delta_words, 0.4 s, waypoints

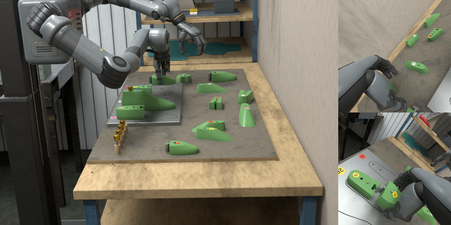R -61 540 2018, 1 100 0, 7 0 100, 48, tips 17 14 124, 27 80 125, 6 77 124, -13 42 57. L 79 464 2187, 0 100 0, -92 0 40, 62, tips 17 -7 124, 27 -86 125, 6 -86 125, -13 -40 67. Base. Camera 634, -1 32 95, 100 4 0

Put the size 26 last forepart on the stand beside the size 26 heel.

R left 9 down 7 away 13 ccw 2 close 15t501518497i499490499m500491498r500499500 L near 1 open 1t500500500i500500500m500500500r500500500 B500500500
